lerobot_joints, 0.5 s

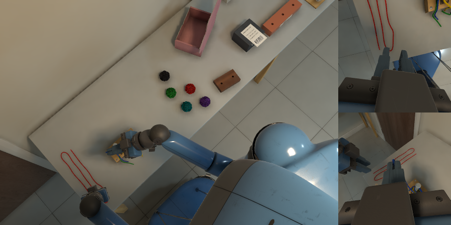R joints -22 -3 113 36 -61 -40, 484 69 1104, 45 73 -51, 85 -53 0, 2. L joints 6 -10 113 8 -89 -29, 425 220 968, 25 -11 -96, -40 -91 0, 22. Torso joints 845. Base. Camera 156 73 2366, 22 -21 -95, -69 -72 0
{"right_j1.pos": -21.9, "right_j2.pos": -3.5, "right_j3.pos": 113.2, "right_j4.pos": 35.7, "right_j5.pos": -61.0, "right_j6.pos": -39.7, "right_grip.pos": 2, "left_j1.pos": 5.9, "left_j2.pos": -10.1, "left_j3.pos": 113.3, "left_j4.pos": 7.9, "left_j5.pos": -89.3, "left_j6.pos": -28.9, "left_grip.pos": 23, "t1.pos": 845.0, "forward.pos": 0.0, "left.pos": 0.0, "turn_left.pos": 0.0}

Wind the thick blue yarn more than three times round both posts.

{"right_j1.pos": -26.1, "right_j2.pos": 10.5, "right_j3.pos": 89.1, "right_j4.pos": 22.3, "right_j5.pos": -56.4, "right_j6.pos": -30.3, "right_grip.pos": 0, "left_j1.pos": 5.7, "left_j2.pos": -10.2, "left_j3.pos": 113.5, "left_j4.pos": 7.8, "left_j5.pos": -89.3, "left_j6.pos": -28.7, "left_grip.pos": 23, "t1.pos": 845.0, "forward.pos": 0.0, "left.pos": 0.0, "turn_left.pos": 0.0}
